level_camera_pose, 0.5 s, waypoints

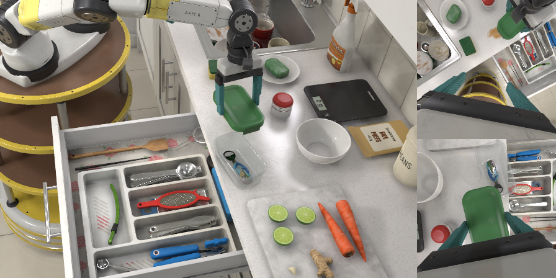R 146 1010 1099, 7 99 -16, -91 0 -41, 97. L -20 831 1287, 0 100 0, -51 0 -86, 110. Camera 1254, 5 72 69, 100 -6 0
R536753525507599484409500459097 L495708572500600500449500414110

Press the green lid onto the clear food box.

R537753510508598485413500452087
